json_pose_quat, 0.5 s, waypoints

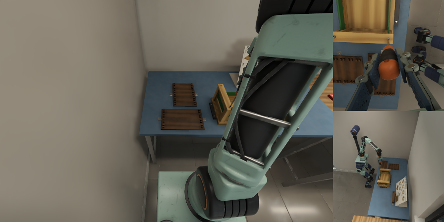R 435 -215 314, 0 0 -100, -95 -31 0, 31. Base. Head 0 53. Camera -6 136 688, 61 0 -79, 0 -100 0
{"arm": {"position": [0.435, -0.215, 0.314], "rotation": [0.000, 0.808, -0.589, -0.002], "gripper": 0.031}, "base": [0.000, 0.000, 0.000], "head": [0.001, 0.918]}

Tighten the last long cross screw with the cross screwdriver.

{"arm": {"position": [0.436, -0.217, 0.312], "rotation": [0.001, 0.380, -0.925, 0.000], "gripper": 0.022}}
